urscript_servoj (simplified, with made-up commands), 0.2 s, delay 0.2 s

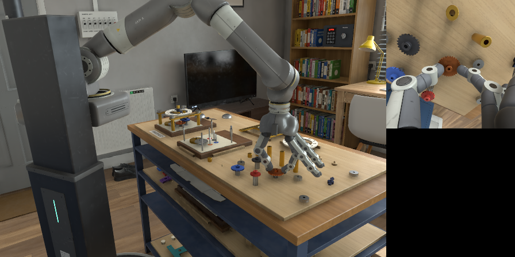R joints 61 55 -25 84 14 55 -22, 194 -615 54, 0 0 -100, 3 -100 0, 25, tips 0 -25 176, 30 122 159, 0 23 178, -30 119 162. Torso joints 834. Base. Camera -692 -810 461, 84 46 -30, 47 -88 -5
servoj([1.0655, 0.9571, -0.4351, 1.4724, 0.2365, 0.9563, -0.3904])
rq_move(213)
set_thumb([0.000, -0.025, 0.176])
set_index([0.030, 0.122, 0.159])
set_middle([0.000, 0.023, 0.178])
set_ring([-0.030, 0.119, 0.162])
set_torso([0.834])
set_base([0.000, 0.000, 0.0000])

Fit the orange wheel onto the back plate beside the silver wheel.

servoj([1.0282, 0.8860, -0.4583, 1.5255, 0.2140, 0.9832, -0.3664])
rq_move(238)
set_thumb([0.000, -0.010, 0.171])
set_index([0.030, 0.110, 0.169])
set_middle([0.000, 0.000, 0.169])
set_ring([-0.030, 0.109, 0.170])
set_base([0.000, 0.000, 0.0004])
